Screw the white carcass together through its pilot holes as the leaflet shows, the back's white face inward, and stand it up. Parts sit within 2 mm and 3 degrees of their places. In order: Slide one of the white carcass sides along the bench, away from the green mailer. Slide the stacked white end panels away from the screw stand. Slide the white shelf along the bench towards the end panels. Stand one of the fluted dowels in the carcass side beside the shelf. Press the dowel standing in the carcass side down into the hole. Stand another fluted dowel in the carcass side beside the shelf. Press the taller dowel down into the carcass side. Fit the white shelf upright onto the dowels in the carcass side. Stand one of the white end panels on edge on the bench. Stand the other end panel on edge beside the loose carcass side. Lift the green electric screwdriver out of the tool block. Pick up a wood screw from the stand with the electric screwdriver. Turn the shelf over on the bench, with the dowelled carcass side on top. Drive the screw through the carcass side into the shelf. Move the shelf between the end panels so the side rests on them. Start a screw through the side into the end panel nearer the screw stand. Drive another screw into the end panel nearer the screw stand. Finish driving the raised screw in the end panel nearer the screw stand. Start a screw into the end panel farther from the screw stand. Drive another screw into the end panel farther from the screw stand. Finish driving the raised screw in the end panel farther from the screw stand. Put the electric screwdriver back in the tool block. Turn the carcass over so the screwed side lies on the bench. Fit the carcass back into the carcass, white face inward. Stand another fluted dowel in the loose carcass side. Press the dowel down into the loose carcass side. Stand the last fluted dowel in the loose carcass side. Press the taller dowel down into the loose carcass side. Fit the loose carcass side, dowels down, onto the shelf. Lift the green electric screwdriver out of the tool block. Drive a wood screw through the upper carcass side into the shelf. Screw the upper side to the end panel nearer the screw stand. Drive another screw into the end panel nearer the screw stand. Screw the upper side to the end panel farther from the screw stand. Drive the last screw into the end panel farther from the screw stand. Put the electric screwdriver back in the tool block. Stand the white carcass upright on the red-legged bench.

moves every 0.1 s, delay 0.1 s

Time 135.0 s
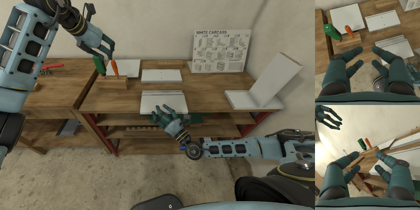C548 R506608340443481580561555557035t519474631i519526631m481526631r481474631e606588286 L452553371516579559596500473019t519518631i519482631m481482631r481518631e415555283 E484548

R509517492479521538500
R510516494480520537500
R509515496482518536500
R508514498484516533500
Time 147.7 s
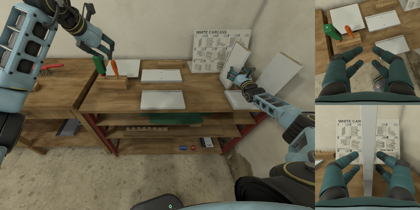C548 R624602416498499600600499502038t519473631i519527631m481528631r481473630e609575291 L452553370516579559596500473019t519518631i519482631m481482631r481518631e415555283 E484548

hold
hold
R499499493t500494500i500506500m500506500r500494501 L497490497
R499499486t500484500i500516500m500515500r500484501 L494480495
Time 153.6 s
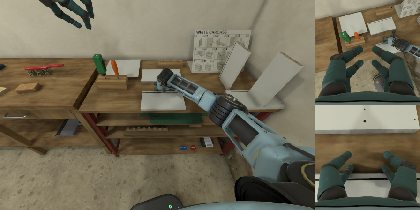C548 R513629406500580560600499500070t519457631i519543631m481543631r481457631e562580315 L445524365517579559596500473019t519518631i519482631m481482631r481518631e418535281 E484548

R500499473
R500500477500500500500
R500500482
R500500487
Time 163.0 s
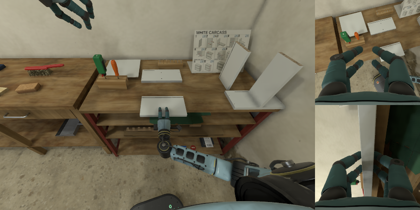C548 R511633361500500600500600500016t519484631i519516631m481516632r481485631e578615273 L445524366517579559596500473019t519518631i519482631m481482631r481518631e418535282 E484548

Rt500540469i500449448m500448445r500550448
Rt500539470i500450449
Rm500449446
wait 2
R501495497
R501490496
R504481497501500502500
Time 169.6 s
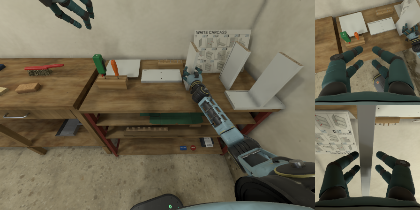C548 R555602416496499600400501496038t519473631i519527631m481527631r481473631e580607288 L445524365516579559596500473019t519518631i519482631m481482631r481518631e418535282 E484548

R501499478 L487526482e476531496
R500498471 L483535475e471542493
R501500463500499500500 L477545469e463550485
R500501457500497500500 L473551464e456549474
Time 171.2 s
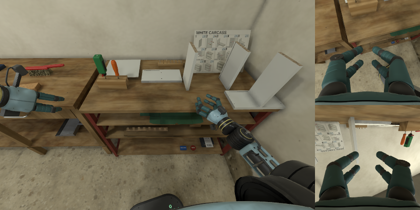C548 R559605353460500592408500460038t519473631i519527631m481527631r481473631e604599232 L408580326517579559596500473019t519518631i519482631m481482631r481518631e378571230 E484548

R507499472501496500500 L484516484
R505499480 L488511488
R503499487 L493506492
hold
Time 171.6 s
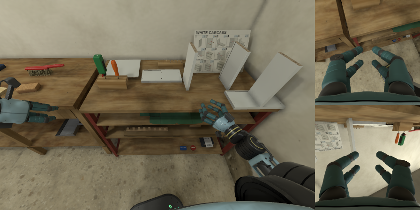C548 R561605344456500590410500456038t519473631i519527631m481527631r481473631e602595221 L403585321516579559596500473019t519518631i519482631m481482631r481518631e376565218 E484548

R501500497500499500500 L499501498
R501500499 L500500499
hold
hold
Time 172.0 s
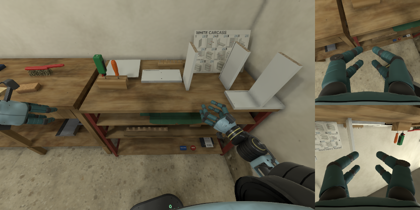C548 R561605343456500590410500456038t519473631i519527631m481527631r481473631e602595220 L402585320516579559596500473019t519518631i519482631m481482631r481518631e376563216 E484548

hold
hold
R501500500
R502501500
hold
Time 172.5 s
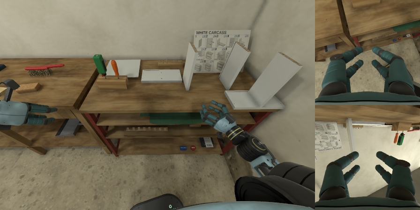C548 R561605343456500590410500456038t519473631i519527631m481527631r481473631e602595220 L402585320516579559596500473019t519518631i519482631m481482631r481518631e376563216 E484548

hold
hold
hold
R500497499 L500497499
R500491499e498493500 L500491499e500495501
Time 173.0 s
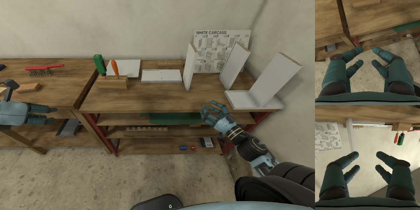C548 R562605343456500590410500456038t519473631i519527631m481527631r481473631e602595220 L402585320516579559596500473019t519518631i519482631m481482631r481518631e376563216 E484548

R500482499e499484500 L501481499e500486501
R501472499e500475500 L501472499e500479502
R501467499e502470500 L501467499e500475503
R501467499e503469501 L501467499e500473502
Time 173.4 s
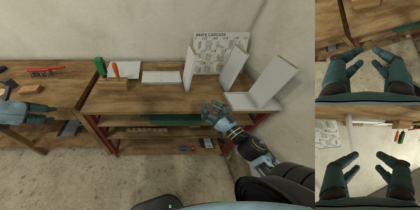C548 R562604343456500590410500456038t519473631i519527631m481527631r481473631e602596220 L402585320516579559596500473019t519518631i519482631m481482631r481518631e376565217 E484548

R501470500e501471500 L501469499e500473501
R500473500e499473500 L500473499e500472499
R500480499e495477499 L500479499e500472498
R500488499 Le500480498
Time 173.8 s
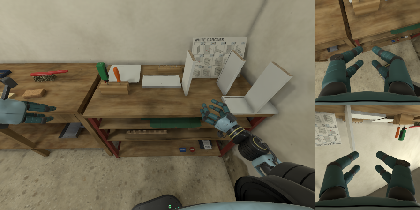C548 R562604343456500590410500456038t519473631i519527631m481527631r481473631e602595220 L402584320516579559596500473019t519518631i519482631m481482631r481518631e376566217 E484548

hold
hold
hold
hold
B504498495
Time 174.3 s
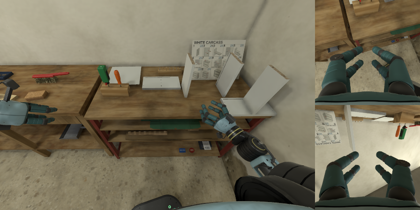C548 R562605343456500590410500456038t519473631i519527631m481527631r481473631e601595220 L402585320516579559596500473019t519518631i519482631m481482631r481518631e376564217 E484548

B511494484
L501500501 B521489469
B531483455
B539478443
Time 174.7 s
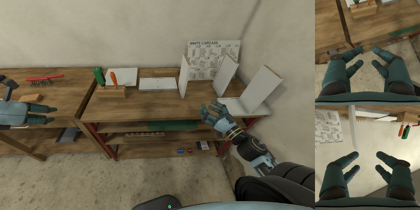C547 R562605344456500590410501456038t519473631i519527631m481527631r481473631e602595222 L402585320517579559596500473019t519518631i519482631m481482631r481518631e377564219 E484548

B545474433
B549472427
B552470423
B552469421
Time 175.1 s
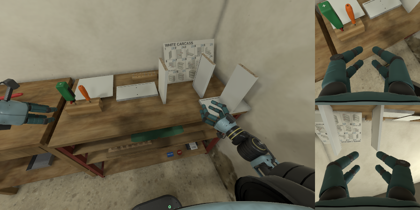C548 R562605343456500590410500456038t519473631i519527631m481527631r481473631e602595220 L402585320517579559596500473019t519518631i519482631m481482631r481518631e377564217 E484548

B551469422
B548472427
B544475435
B538479444
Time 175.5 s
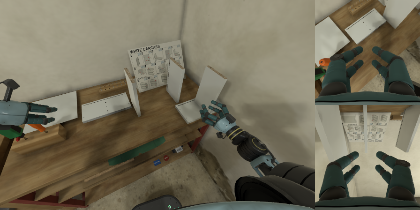C548 R562605343456500590410500456038t519473631i519527631m481527631r481473631e601595219 L402586320516579559596500473019t519518631i519482631m481482631r481518631e376564216 E484548

B530483456
B521489469
B511494484
hold
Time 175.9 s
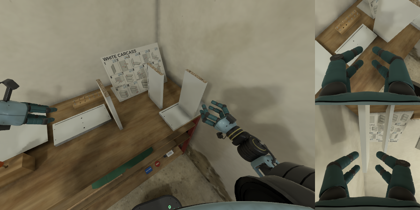C548 R562605343456500590410500456038t519473631i519527631m481527631r481473631e601595218 L402585319516580558596500473019t519518631i519482631m481482631r481518631e376564215 E484548

hold
hold
hold
hold
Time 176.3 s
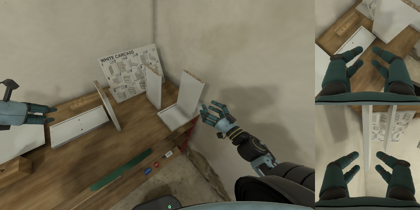C548 R562605343456500590410500456038t519473631i519527631m481527631r481473631e601595220 L402585320516579559596500473019t519518631i519482631m481482631r481518631e376564217 E484548

hold
hold
hold
E503499
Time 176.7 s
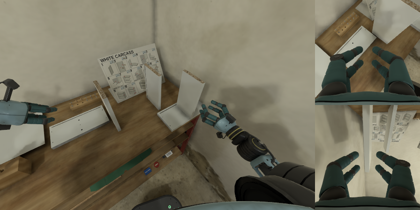C548 R562605343456500590410500456038t519473631i519527631m481527631r481473631e601595220 L402585320516579559596500473019t519518631i519482631m481482631r481518631e376564216 E484548

E519497
E547493
E582488
E614483
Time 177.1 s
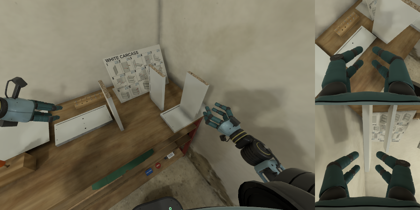C547 R568605339461500592408500461038t519473631i519527631m481527631r481473631e600595214 L408586326520579558594500467019t519518631i519482631m481482631r481518631e376564224 E488547

E638480
E649478
E646479
E629481
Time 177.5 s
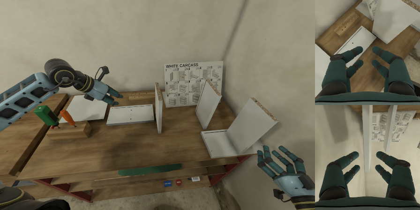C543 R612607292511500599401500511038t519473631i519527631m481527631r481473631e579596167 L466587359546579540566500425019t519518631i519482631m481482631r481518631e388566286 E517543

E600486
E563491
hold
hold
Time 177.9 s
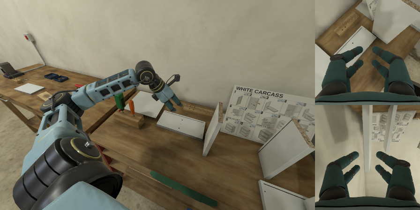C539 R628608235555500583417500555038t519473631i519527631m481527631r481473631e541598139 L528588361559579515525500403019t519518631i519482631m481482631r481518631e425567332 E544539

hold
hold
hold
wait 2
Le504512500
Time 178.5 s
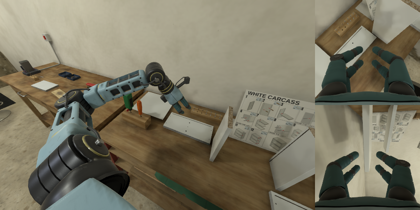C539 R628608229559500581419500559038t519473631i519527631m481527631r481473631e537598137 L533588360560579513521500402019t519518631i519482631m481482631r481518631e430567335 E547539

Le512527500
Le518542498
Le524549496
Le530552494
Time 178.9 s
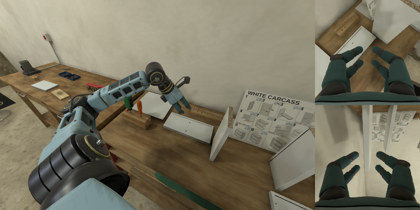C539 R628608230559500581419500559038t519473631i519527631m481527631r481473631e537598137 L533588360560579512520500402019t519518631i519482631m481482631r481518631e432573335 E547539

Le534550492
Le528538493
hold
hold
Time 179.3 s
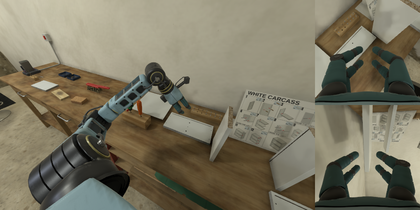C539 R628608229559500581419500559038t519473631i519527631m481527631r481473631e537598137 L533588360560579512520500402019t519518631i519482631m481482631r481518631e441589333 E547539

hold
hold
L498499500t500501500i500499500m500499500r500501500
L491498502502499499500t500513500i500487500m500487500r500513500
L481498506505497497500t500523500i500477500m500477500r500523500
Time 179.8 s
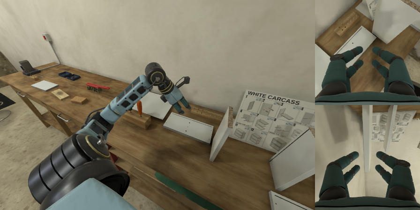C539 R628608229559500581419500559038t519473631i519527631m481527631r481473631e537598137 L533588360560579513521500402020t519518631i519482631m481482631r481518631e443591332 E547539

L466498510508494495500e473513477
L453498514511491492500e470524464
L440499517513488490500e472537449
L430501521515484488500e477545435
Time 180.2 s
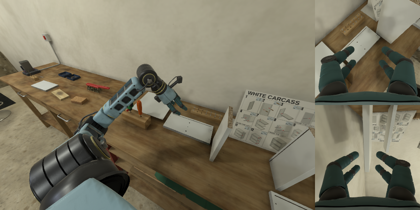C539 R628608229559500581419500559038t519473631i519527631m481527631r481473631e537598137 L525588363563575520525505403062t519540631i519462631m481462631r481539632e436594327 E547539

L422505523515480485500e485548423
L417510523514478484500e494546416
L414515523513477482500e504541413
L414520522512476481500e514534416
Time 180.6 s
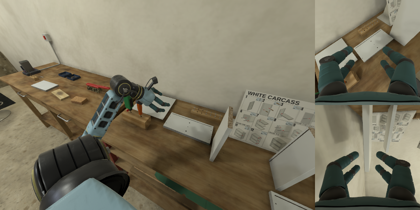C539 R628608230559500581419500559038t519473631i519527631m481527631r481473631e537598137 L504588370568560542543514411065t519541631i519460631m481460631r481541631e431608305 E547539

L415524521512477480500e523528424
L418527520511478480500e529521436
L422530519511480480500e530516452
L428531518509482481500e527511467
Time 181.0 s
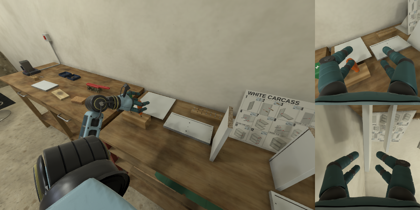C538 R628608230559500581419500559038t519473631i519527631m481527631r481473631e537598137 L478594378567538564565512425065t519541631i519459631m481460631r481541631e436618282 E547539

L436530517507486484500e520508482
L444527515505489488500e512504494
L454523513502493491500
L464520511
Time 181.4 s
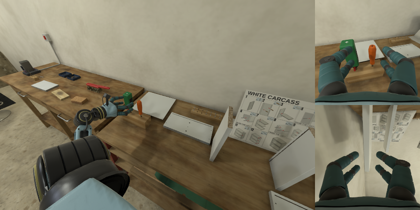C538 R628608230559500581419500559038t519473631i519527631m481527631r481473631e537598137 L457602384561521577578505437065t519541631i519459631m481460631r481541631e442621274 E547539

L473515508500497496500
L481511506
L488506503
hold
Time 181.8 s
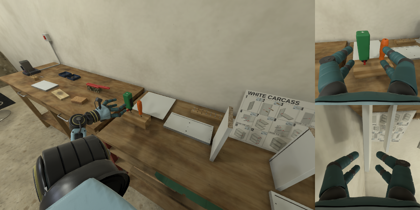C538 R628608230559500581419500559038t519473631i519527631m481527631r481473631e537598137 L447608386559517579580501440065t519541631i519459631m481460631r481541631e442621275 E547539

hold
L500500500
hold
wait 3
L501500500
